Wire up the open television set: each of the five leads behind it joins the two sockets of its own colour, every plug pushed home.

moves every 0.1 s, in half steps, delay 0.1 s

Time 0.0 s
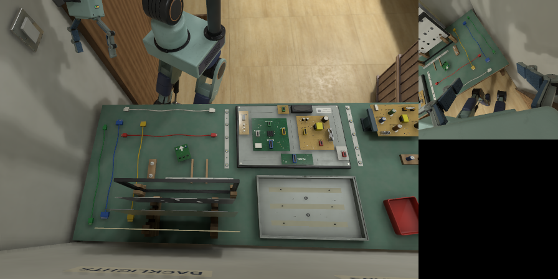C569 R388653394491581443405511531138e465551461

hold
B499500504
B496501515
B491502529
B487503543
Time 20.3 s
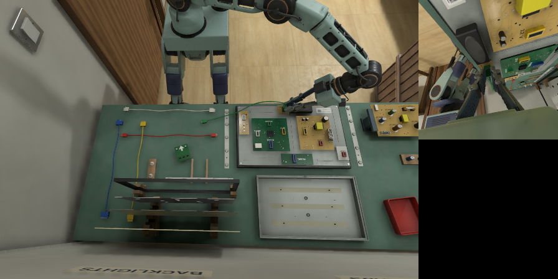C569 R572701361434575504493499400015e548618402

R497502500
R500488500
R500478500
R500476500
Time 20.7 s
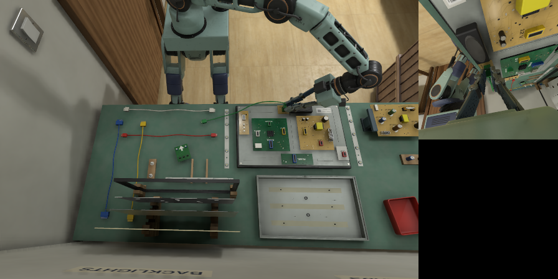C569 R572700361435576504493499400015e547616403

R500484500
R500494500
R500498500502500501500
hold
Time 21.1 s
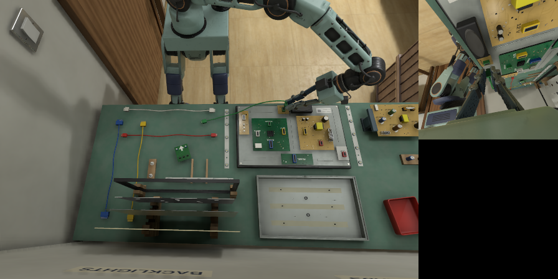C569 R572697361435576504493500400015e547615403

hold
hold
hold
R500508500494498500500
R499514502490498502500
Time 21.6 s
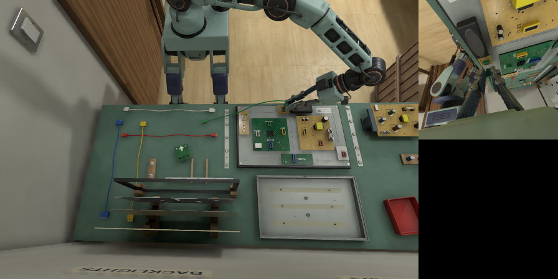C569 R572697361435575504493500400015e547615403

R497518503489498504500
R499518502489500504500
R499514502
R498510499
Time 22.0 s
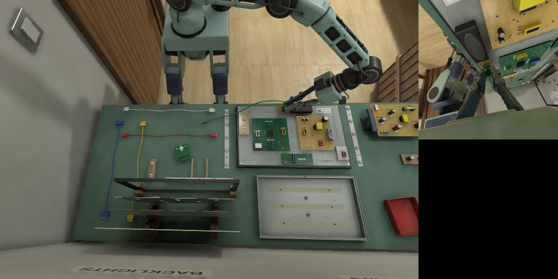C569 R571701362433574498494492401015e549616406

R494506498
R490508499
R495508503502500501500
R499510504504500501500
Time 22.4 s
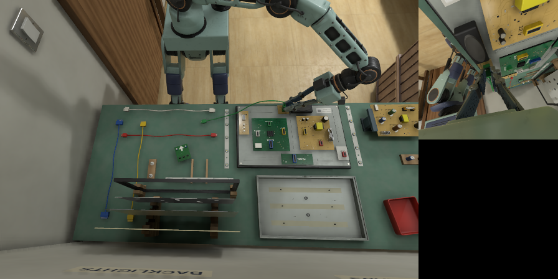C569 R571701362433574498494492401015e549616406

R502514501511500499500
R500518497515500497500
R498518496511500496500
R498518499
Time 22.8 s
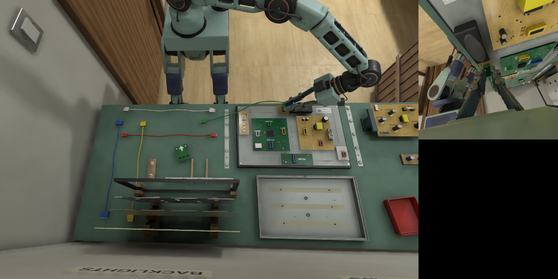C569 R571701361432573503494499400015e548620403

hold
R500518500503500497500
hold
hold
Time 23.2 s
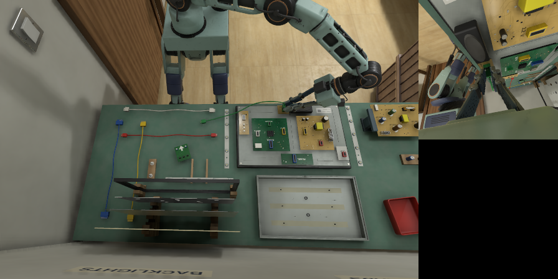C569 R571701361432573503494499400015e548620403

R500504500
R500490500
R500480500
R500476500
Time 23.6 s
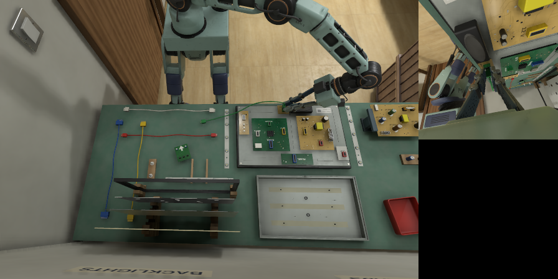C569 R571700361433574504494500400015e548617403

R500484500
hold
hold
R500500500
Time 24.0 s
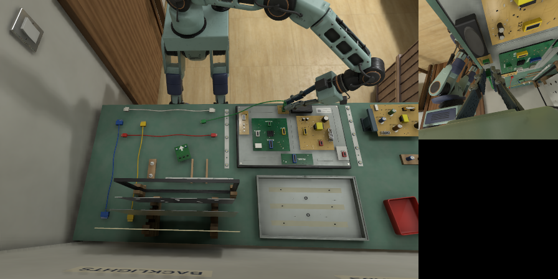C569 R571697361433574504494500400015e548615403

hold
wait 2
R506506500496500502500
R510514501490500502500
R510518501487500503500
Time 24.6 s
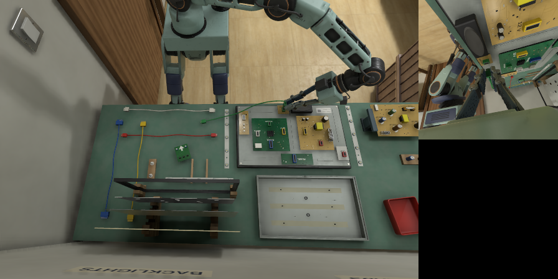C569 R571698361433574502494498400015e548617404

R506516500490500502500
R503514500494502500500
R500510500
R494506500
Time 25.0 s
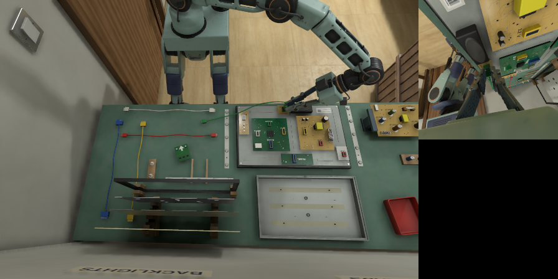C569 R572701362432573499493492401015e549620405

R492506501
R495506503502500501500
R500506506504500501500
R500510503511500499500
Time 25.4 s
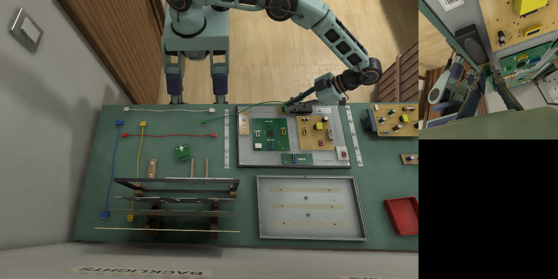C569 R572701362432573499493492401015e549619405

R498514496515500497500
R498514496513500497500
hold
hold
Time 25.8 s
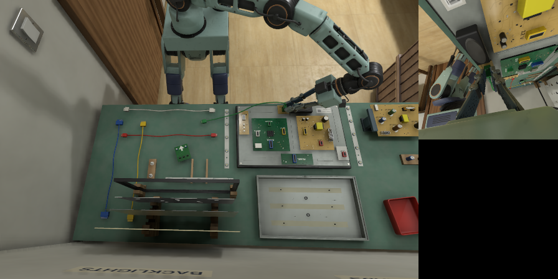C569 R572701361432573504493500400015e549623402

R497514500
R497516500
hold
R497518500
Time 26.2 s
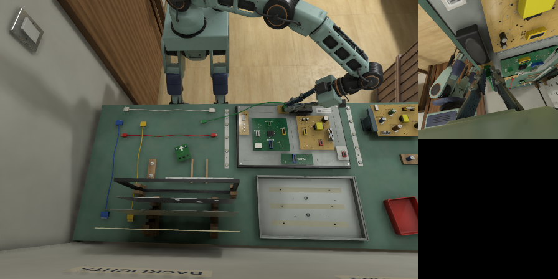C569 R572701361432573504493499400015e549623402

hold
hold
R494522500
R494526500
R494530500
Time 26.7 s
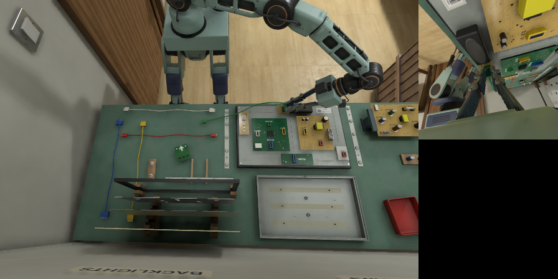C569 R572701361432573504494499400015e549623402

R494532500
R494534500
hold
hold
